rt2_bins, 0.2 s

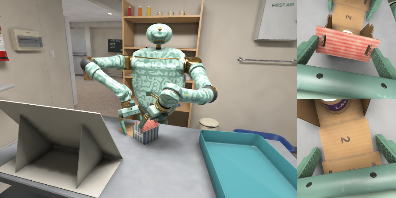R 464 -35 17, 24 39 -89, 85 -52 0, 109. L 528 73 101, -30 -49 -82, -86 52 0, 104. Base. Camera 1225 258 441, -92 -26 -29, -28 96 3

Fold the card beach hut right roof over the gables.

0 126 125 125 125 130 128 3 128 128 128 128 128 128 14 128 128 128
